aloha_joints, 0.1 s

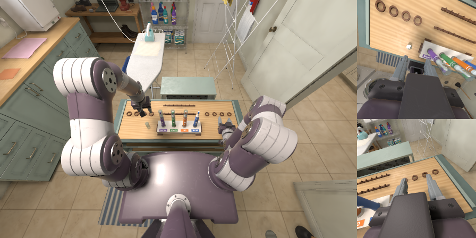R joints 33 23 76 99 -23 -84 -7, 403 -308 162, 92 -13 -38, -14 -99 -1, 52. L joints 2 5 37 104 0 26 5, 415 201 251, 13 0 -99, 12 -99 1, 46. Torso joints 855. Base. Head 0 60. Camera 8 0 864, 50 0 -87, 0 -100 0
[0.037, 0.091, 0.653, 1.812, 0.005, 0.459, 0.082, 0.49, 0.580, 0.406, 1.321, 1.727, -0.407, -1.471, -0.124, 0.55, 0.855, 0.000, 0.000, 0.000, 0.001, 1.051]

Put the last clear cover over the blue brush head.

[0.085, 0.196, 0.731, 1.779, 0.001, 0.303, 0.046, 0.49, 0.578, 0.407, 1.321, 1.726, -0.404, -1.471, -0.124, 0.55, 0.855, 0.000, 0.000, 0.000, 0.001, 1.051]
